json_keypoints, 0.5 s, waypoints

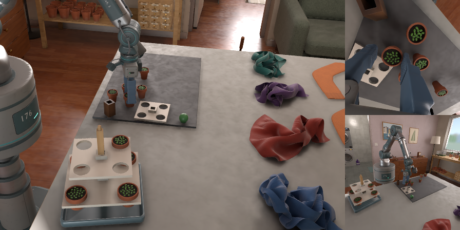R 481 199 902, -4 5 -100, -50 86 7, 58. Base. Camera 960 -966 1679, -21 79 -57, 96 29 5
{"arm": {"points": [485.7, 193.0, 1021.6, 500.0, 165.5, 899.3, 461.1, 232.7, 904.4]}, "base": [0.0, 0.0, 0.000]}

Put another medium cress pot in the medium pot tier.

{"arm": {"points": [485.6, 192.9, 1021.7, 494.5, 175.6, 900.1, 466.5, 222.7, 903.7]}, "base": [0.3, 0.2, 0.000]}
